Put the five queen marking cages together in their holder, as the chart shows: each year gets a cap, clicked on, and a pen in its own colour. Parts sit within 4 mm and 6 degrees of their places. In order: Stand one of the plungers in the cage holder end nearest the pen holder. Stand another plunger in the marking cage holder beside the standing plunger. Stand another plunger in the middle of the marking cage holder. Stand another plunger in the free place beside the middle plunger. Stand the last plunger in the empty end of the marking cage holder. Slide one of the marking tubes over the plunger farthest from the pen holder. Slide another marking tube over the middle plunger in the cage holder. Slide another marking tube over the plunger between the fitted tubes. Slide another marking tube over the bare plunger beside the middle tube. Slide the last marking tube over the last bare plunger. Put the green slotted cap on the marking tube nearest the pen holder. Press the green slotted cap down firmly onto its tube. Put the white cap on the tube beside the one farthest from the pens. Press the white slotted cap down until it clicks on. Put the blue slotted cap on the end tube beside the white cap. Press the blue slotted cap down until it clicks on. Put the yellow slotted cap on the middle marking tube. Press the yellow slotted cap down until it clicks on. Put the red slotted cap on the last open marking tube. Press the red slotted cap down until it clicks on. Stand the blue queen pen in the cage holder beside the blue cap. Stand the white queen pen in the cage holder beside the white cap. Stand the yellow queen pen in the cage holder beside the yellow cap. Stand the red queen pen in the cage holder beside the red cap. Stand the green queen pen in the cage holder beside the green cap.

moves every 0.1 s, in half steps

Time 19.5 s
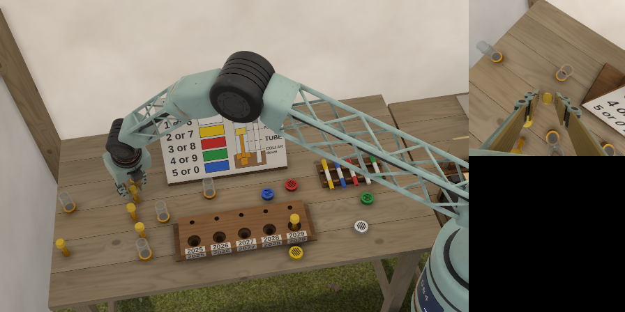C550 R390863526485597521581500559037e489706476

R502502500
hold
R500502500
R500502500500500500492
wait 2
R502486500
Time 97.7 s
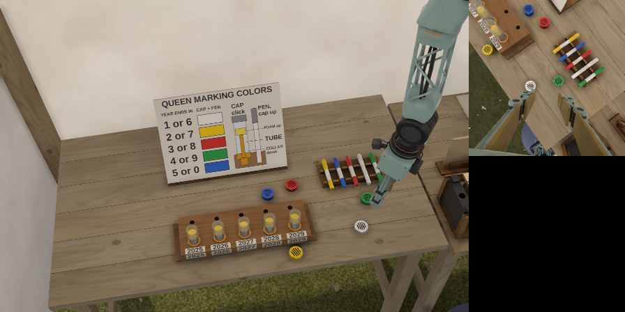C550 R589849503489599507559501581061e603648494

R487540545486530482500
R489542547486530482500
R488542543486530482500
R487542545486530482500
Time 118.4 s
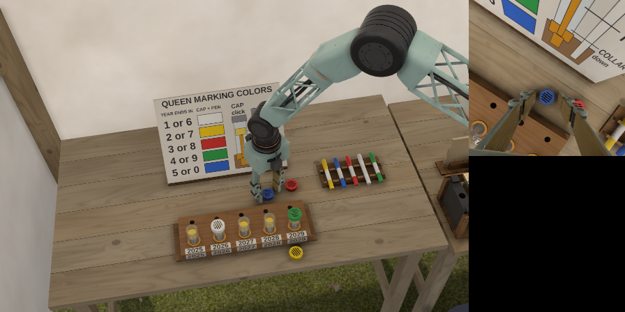C550 R502875528500600500583500555061e566696496

R500508500500500500460
R500504500500500500460
R500502500500500502461
hold
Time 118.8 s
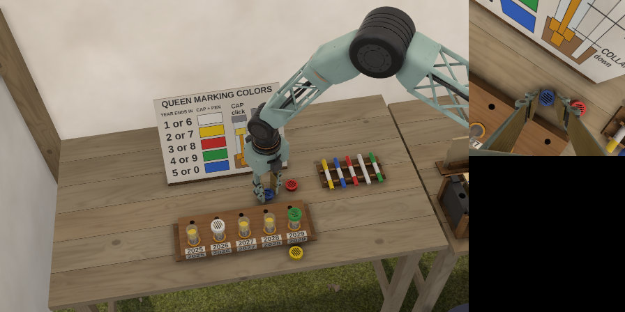C550 R502876528500600500583500555041e566697496

hold
hold
hold
R500486500
R495470497
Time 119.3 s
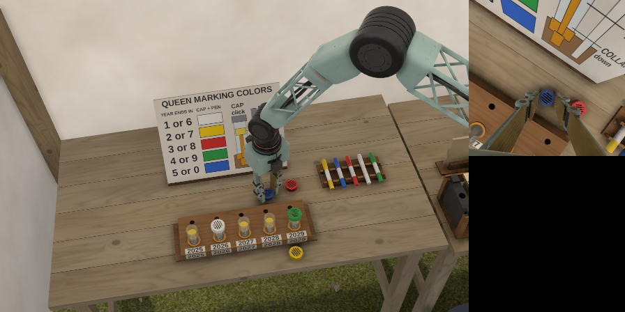C550 R502875528499600500583501555041e566696496

R480448483500496500500
R459436467502492498500
R439434451501486496500
R427442441500484498500
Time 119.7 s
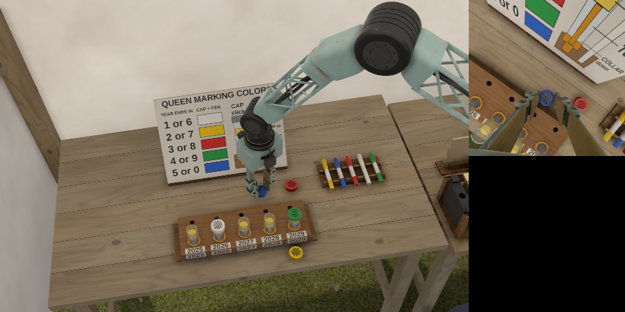C550 R494863522500600500580500560041e566690490

R422452436500482500500
R420454434498482500500
R417456433498482502500
R417460433498482502500
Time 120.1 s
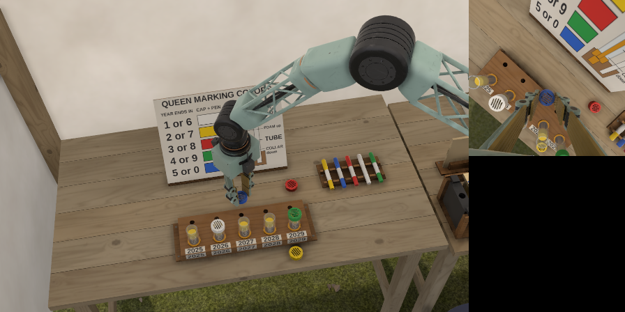C550 R478853509501600500572499570041e561691479

R417460433498482502500
R417460433498482502500
R417462433498482502500
R417466433500482502500
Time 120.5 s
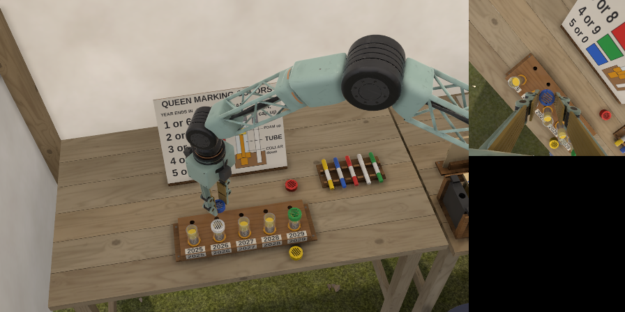C550 R461845495501600500562499578041e556696469

R417478433500482502500
R420494438498484502500
R437516451499488504500
R459536467499494504500
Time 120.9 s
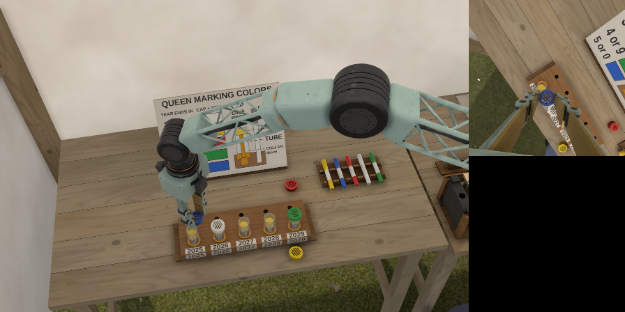C550 R445842482502600500553499585041e549708461

R478542484
R491532496
hold
R500504502
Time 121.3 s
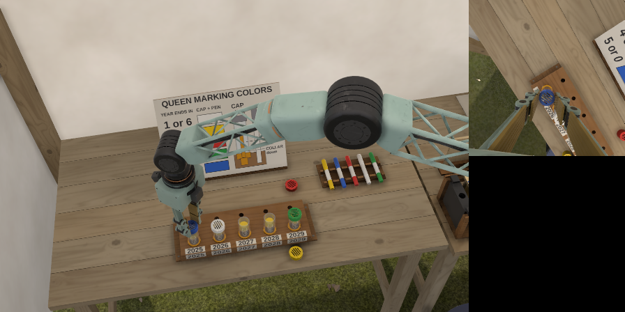C550 R442849480500600500552500585041e547713460

hold
hold
hold
hold
R500506500
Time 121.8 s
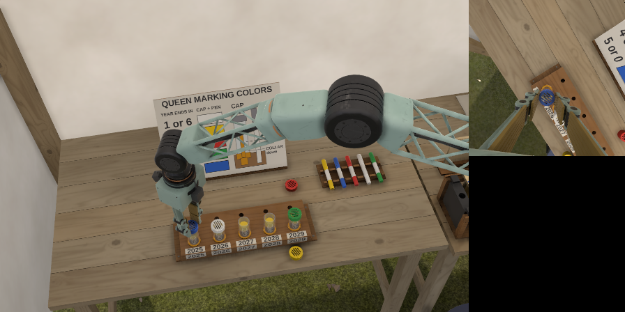C550 R442849480500600500552500585041e547713460

R500512500
R500518500
R500518500
R500514500
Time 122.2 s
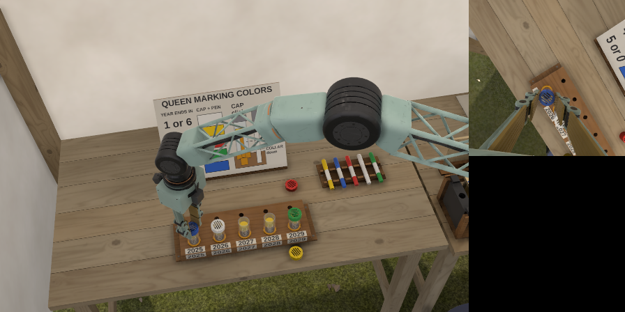C550 R442852480500600500552500585041e546715460

R500510500500500500510
R502506500
hold
hold
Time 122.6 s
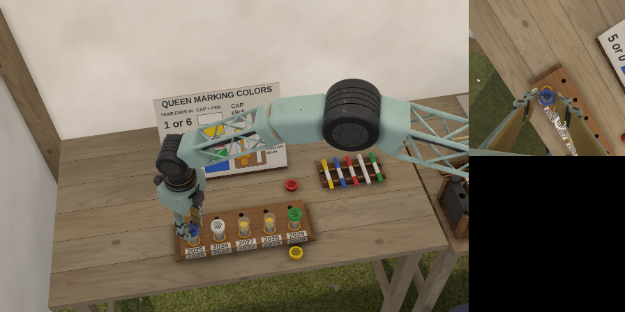C550 R443853480500600500552500585051e546716460

R498496500
R498484500
R500472500
R500474500
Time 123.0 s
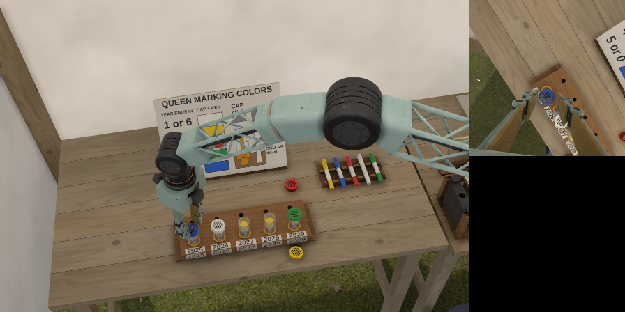C550 R442850480500600500552500585051e547714460

R500486500
hold
hold
R500500500500500500463
